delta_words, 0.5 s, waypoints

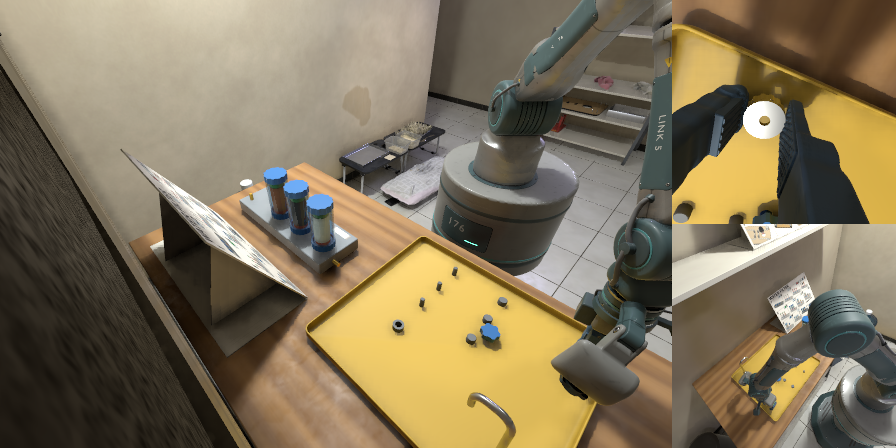R 379 537 264, -2 100 -7, -65 -7 -76, 29. Base. Camera 569, -3 64 77, 100 4 0

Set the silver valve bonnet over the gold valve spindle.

R left 87 up 71 away 77 ccw 5 close 28
